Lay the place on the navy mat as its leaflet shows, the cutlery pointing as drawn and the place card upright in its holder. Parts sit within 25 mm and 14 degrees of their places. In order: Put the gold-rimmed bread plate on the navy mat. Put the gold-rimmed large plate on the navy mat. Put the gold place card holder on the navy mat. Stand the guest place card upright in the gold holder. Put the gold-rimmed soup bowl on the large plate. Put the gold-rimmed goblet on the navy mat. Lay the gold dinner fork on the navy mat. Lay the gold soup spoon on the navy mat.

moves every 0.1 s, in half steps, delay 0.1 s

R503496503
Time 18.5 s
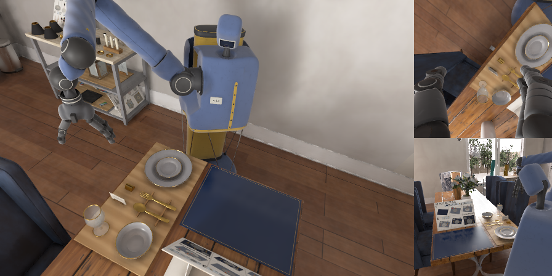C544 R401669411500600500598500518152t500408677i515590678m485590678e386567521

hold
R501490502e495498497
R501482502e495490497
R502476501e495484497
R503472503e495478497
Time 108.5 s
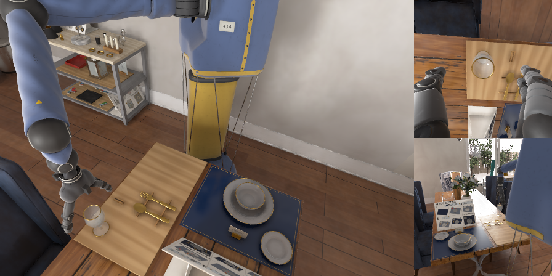C544 R414698356500600500539500592152t500408676i515591678m485591678e372566445

hold
hold
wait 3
R503494503
hold
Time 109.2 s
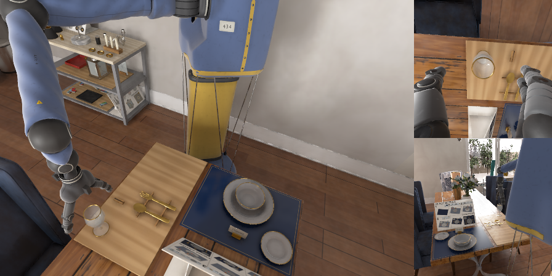C544 R414699356499600500539500592152t500408676i515591678m485591678e372566445

hold
hold
R502502501t500509500i500491500m500492500
R503508503t500513500i500488500m500488500
R503518503t500512500i500489500m500489500
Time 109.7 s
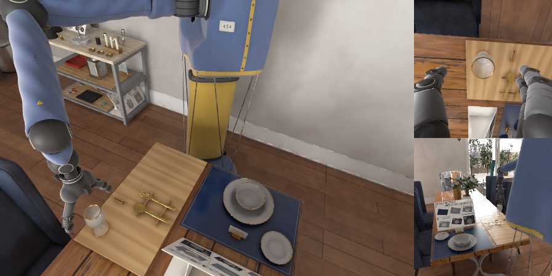C544 R415699356499600500539500592149t500413677i515585679m485585679e373567445

R503528503t500509499i500490499m500490499
R502540501499502498500t500507500i500489500m500489500
R502546501t500506500i500489500m500489500
R501550504t500506500i500488500m500488500
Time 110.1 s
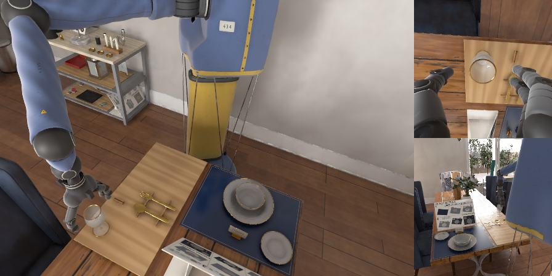C544 R415707356500600501540499592122t500426677i515571678m485571678e374569443

R503546503t500507500i500489500m500489500
R502538501t500507500i500489500m500489500e513514486
R501530504t500508500i500495500m500495500
R503518503t500508500i500495500m500495500
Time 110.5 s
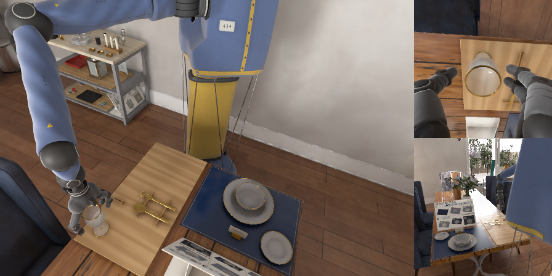C544 R415717356500600500539499592101t500434677i515557678m485557678e376573440

R501510504t500509500
R501502502t500499500i500498500m500498500
Rt500502500i500495500m500495500
Rt500503500i500499500m500499500
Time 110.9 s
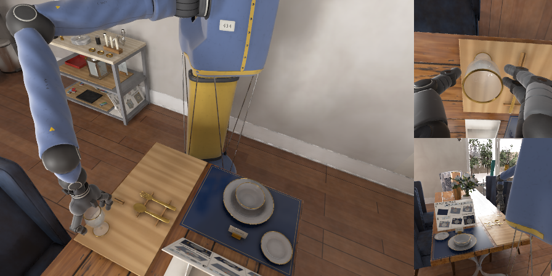C544 R415720356500600500539500592092t500440677i515554678m485554678e377574440

Rt500505500
Rt500502500i500498500m500498500
Rt500503500i500497500m500497500
Rt500505500i500495500m500495500
Ri500495500m500495500
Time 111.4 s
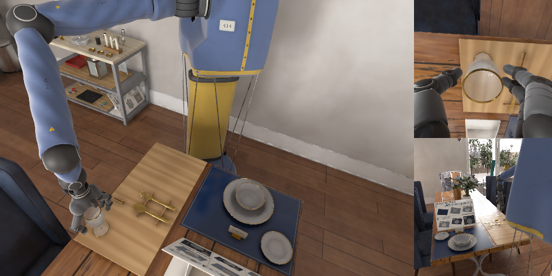C544 R415720356500600500539500592085t500444677i515551678m485551678e377574440

Rt500505500i500495500m500495500
Rt500505500i500495500m500495500
Rt500505500i500495500m500495500
Rt500505500i500495500m500495500
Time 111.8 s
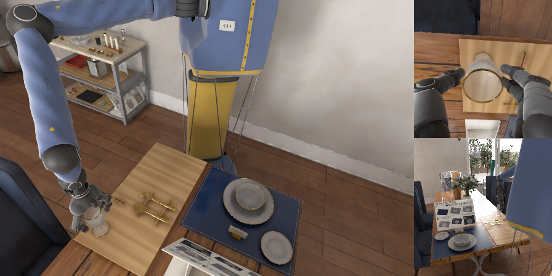C544 R415720356500600500539500592073t500450677i515546678m485546678e377574440

Rt500505500i500495500m500495500
Rt500505500i500495500m500495500
Rt500499500i500495500m500495500
Rt500503499i500498499m500498499
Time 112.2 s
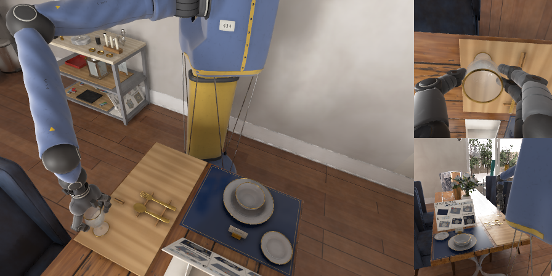C544 R415720356500600500539500592064t500454677i515540678m485540678e377574440

Rt500506499i500497499m500497499
Rt500511499i500495499m500495499
Rt500509499
Rt500509499i500493499m500493499
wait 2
R502490501
R503482503
R507480504
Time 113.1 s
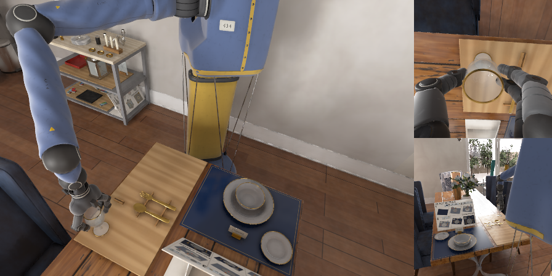C544 R415720356500600500539500592062t500456677i515540678m485540678e377574440

R516480506
R531476506
R544472509
R559468511
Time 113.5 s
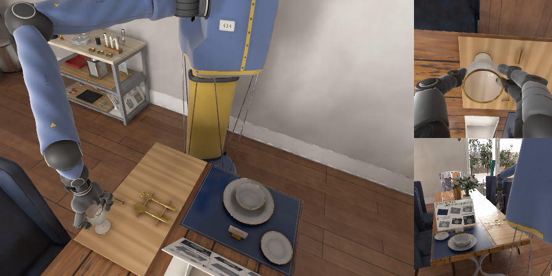C544 R418716357500600500540500592062t500456677i515540678m485540678e376573440

R570466512
R576464515e517488479
R581464515e520490474
R581464515e522490473
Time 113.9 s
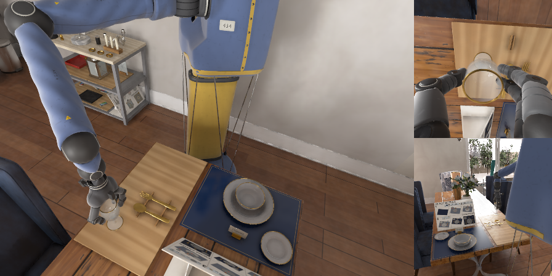C544 R432709359500600500540500592062t500456677i515540678m485540678e378571438

R581464517
R587464516
R592474519
R596478518
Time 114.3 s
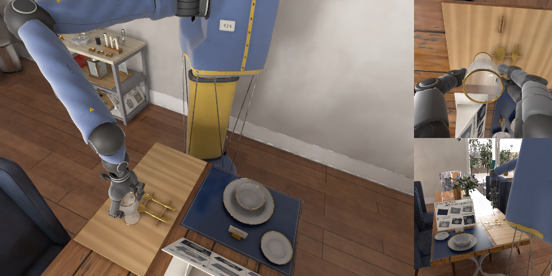C544 R450703363500600500540500592062t500456677i515540678m485540678e383569432

R596486519e544500455
R600494518e548502454
R600500518e551508453
R601508520e557516451
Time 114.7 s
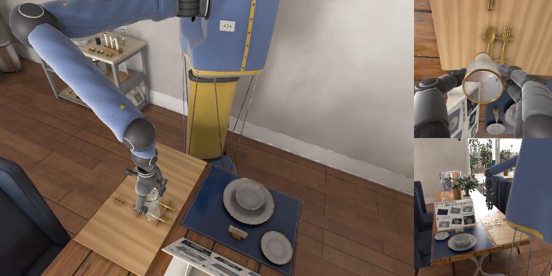C544 R472700366500600500540500592062t500456677i515540678m485540678e392569423

R603516520e563518450
R598526519
R598530519
R594532518
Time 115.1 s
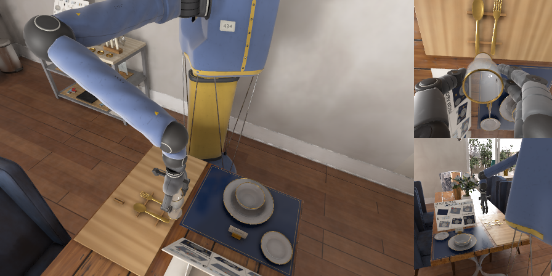C544 R493704370500600500540500592062t500456677i515540678m485540678e406572412

R590534519e568530461
R581532517e563526466
R573528516
R557522512
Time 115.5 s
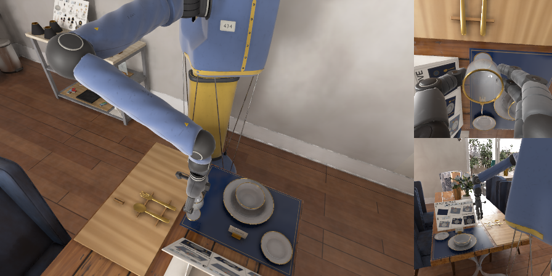C544 R513713374500600500540500592062t500456677i515540678m485540678e422579403

R542520509
R527518507
R512516505
R505514505
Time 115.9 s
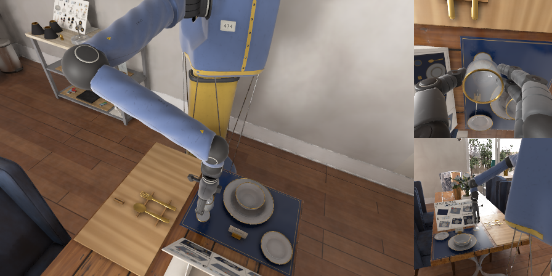C544 R522718375500600500540500592062t500456677i515540678m485540678e430583400

R503512503
hold
R501498502
hold
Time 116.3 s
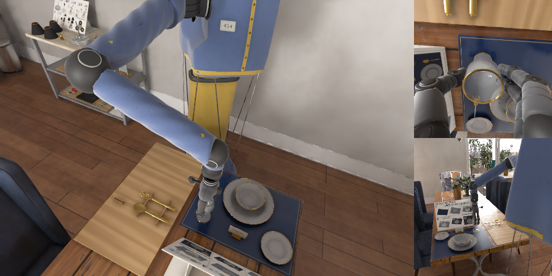C544 R523721375500600500539500592062t500456677i515540678m485540678e431585400

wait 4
R501498502
hold
hold
Rt500508499i500494499m500494499
Rt500500502i500501502m500501502
Rt500482505i500514503m500514503
R501498502t500463503i500536503m500536503
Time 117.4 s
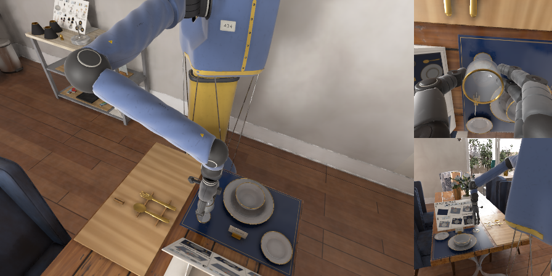C544 R523721375500600500539500592063t500456677i515541678m485541678e430585400

Rt500460499i500541500m500541500
Rt500471495i500530497m500530497
Rt500486496i500516496m500516496
Ri500510497m500509497
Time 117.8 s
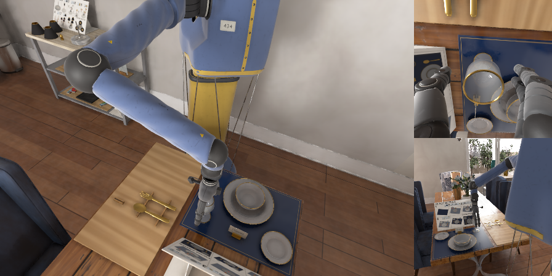C544 R522721375500600500540500592144t500414679i515581681m485581681e430585400

Rt500497499
R502496501t500503499i500497499m500497499
R502486501t500511500i500488500m500488500
R501474502t500512500i500488500m500488500
